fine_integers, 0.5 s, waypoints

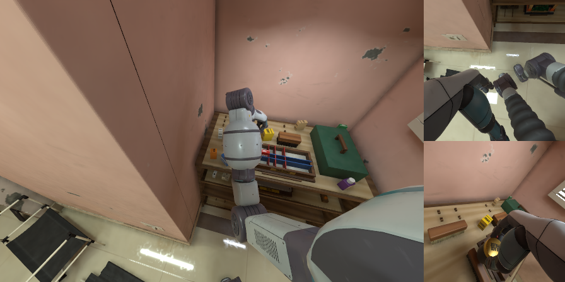R 612 -414 928, 1 2 -100, -4 -100 -2, 47, tips 21 24 153, 34 91 155, 9 92 154. L 74 144 673, -78 -5 -63, -63 -3 78, 119, tips 21 14 152, 30 -130 154, 6 -130 154. Base. Camera 169 -27 1477, 62 -24 -75, -36 -93 0
61175,-41382,92831,-31213,669,-226,4723,2112,2407,15343,3372,9117,15458,903,9223,15449,7382,14428,67327,17224,-16407,-7735,11900,2141,1351,15194,2993,-12960,15360,576,-13011,15448,0,0,0

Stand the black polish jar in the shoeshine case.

56766,-48177,93470,-30055,9002,-19,3254,2234,4250,15025,3253,8130,15290,890,8331,15238,7366,14357,67342,17229,-16403,-7740,11900,2137,1348,15195,2993,-12955,15361,576,-13006,15449,-17,5,1
